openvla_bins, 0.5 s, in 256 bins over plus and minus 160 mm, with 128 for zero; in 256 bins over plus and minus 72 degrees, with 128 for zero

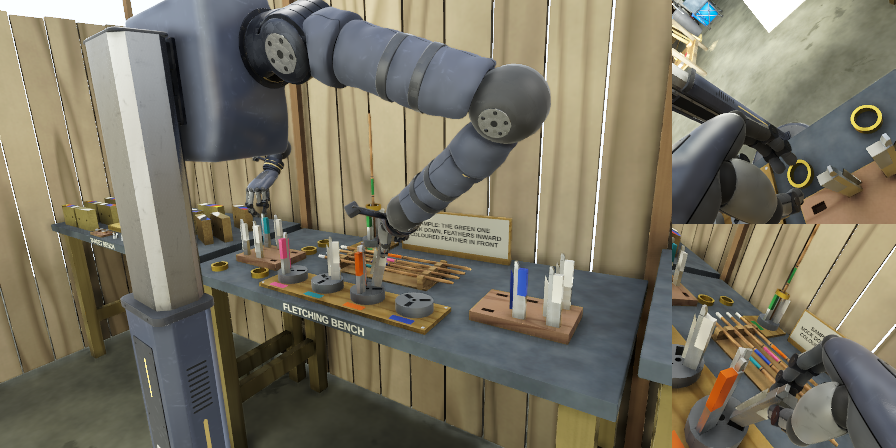R 113 62 1002, -9 77 63, 13 -62 77, 6, tips 15 37 124, 23 58 125, 6 57 125, -10 43 56, -22 41 51. L -247 -39 1377, 6 97 24, 61 -23 76, 22, tips 15 -28 124, 24 -65 125, 7 -65 125, -10 -41 66, -22 -39 60. Base. Camera 1221, -6 -97 -24

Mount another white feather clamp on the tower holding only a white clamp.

128 128 128 128 128 128 0 128 128 128 128 128 128 128 128 128 128 128 128 128 128 128 117 131 140 128 130 128 60 128 128 128 128 128 128 128 128 128 128 128 128 128 128 128 128 128 128
